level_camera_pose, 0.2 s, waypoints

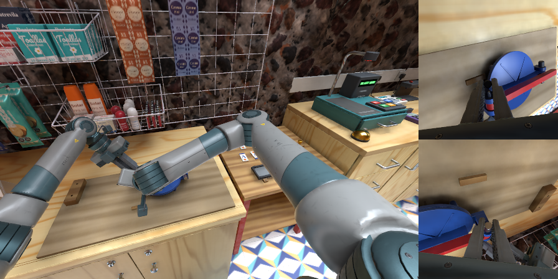R -285 502 426, -53 68 51, -84 -50 -21, 15. L -296 515 491, 50 86 6, 84 -50 20, 15. Base. Camera 584, 0 57 82, 100 0 0
R429626356447568551416450479015 L426629373550586506584450520015 B500500500

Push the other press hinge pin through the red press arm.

R429625357447568551416450479000 L426629373550586506584450520000
